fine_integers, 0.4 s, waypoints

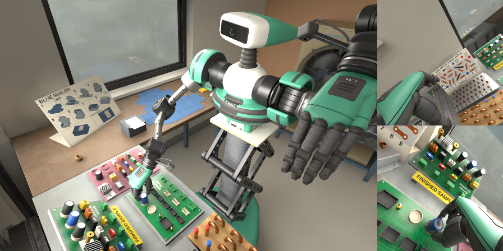R 533 -77 48, -1 0 -100, 100 1 -1, 15, tips 15 25 125, 15 65 126, 7 44 69, -10 41 61, -21 39 56. L 439 388 539, 0 0 -100, -100 0 0, 96, tips 15 12 123, 21 -106 124, 4 -106 125, -13 -107 122, -28 -104 102. Base. Camera 775 449 783, -56 -60 -57, -73 69 0
53311,-7748,4818,-22057,-22264,46,1481,1541,2485,12477,1508,6539,12595,670,4391,6908,-967,4070,6103,-2138,3940,5571,43862,38782,53903,22219,-22198,13,9600,1509,1201,12308,2107,-10568,12423,399,-10622,12529,-1252,-10689,12155,-2813,-10439,10221,0,0,0

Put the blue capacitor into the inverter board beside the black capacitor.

53323,-7748,4685,-22062,-22262,52,1575,1538,2365,12472,1502,6646,12592,657,4384,6979,-971,4037,6158,-2073,3912,5611,43862,38773,53904,22219,-22198,13,9600,1509,1201,12308,2107,-10568,12423,399,-10622,12529,-1252,-10689,12155,-2813,-10439,10221,-8,3,0
